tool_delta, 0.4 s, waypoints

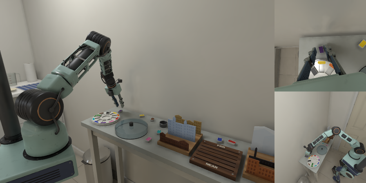R -153 437 1175, 18 91 38, 91 -1 -42, 34. Base. Camera 504, -1 28 96, 100 4 0

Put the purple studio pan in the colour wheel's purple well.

R485500534499500503500 B500500500
